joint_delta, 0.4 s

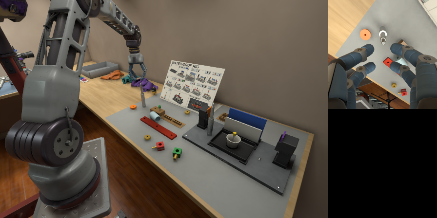R joints -54 34 82 0 64 78, 670 509 988, 1 0 -100, 92 -39 1, 26, tips 18 -21 147, 18 22 147, -18 21 147, -18 -21 147. Torso joints 353. Base. Camera 489 -400 1291, 30 80 -52, 92 -38 -6

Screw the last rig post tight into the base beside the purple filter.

R501502509502487499501i500501500m500499500r500500500 B500500500
